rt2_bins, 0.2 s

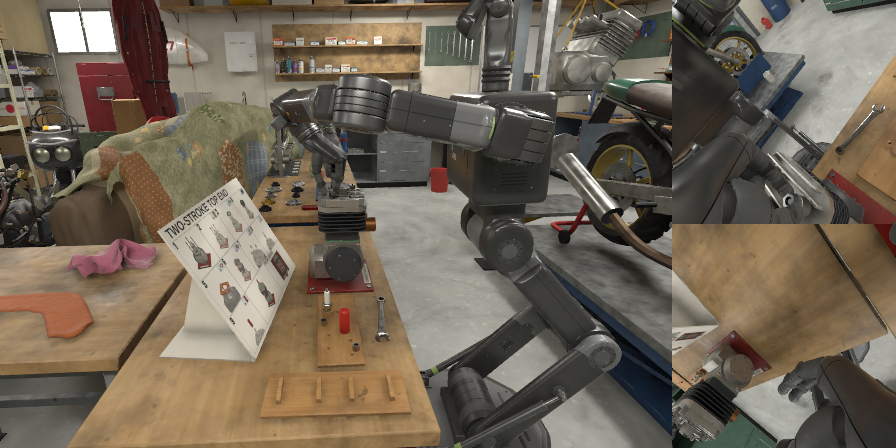R 412 -304 263, -26 97 0, 2 1 -100, 66, tips 15 6 124, 24 87 125, 6 88 126, -10 40 66, -21 39 59. L 409 72 252, 0 -1 -100, 95 -30 1, 1, tips 17 -35 124, 16 -57 126, 6 -45 63, -11 -43 56, -21 -42 51. Base. Camera 364 1035 499, 3 -94 -33, -100 -3 -2

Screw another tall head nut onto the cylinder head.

0 128 128 128 128 128 128 79 128 128 128 128 128 128 128 128 128 128 128 128 128 128 128 128 128 128 128 127 79 255 127 128 128 128 128 128 128 128 128 128 128 128 128 128 128 128 128 128
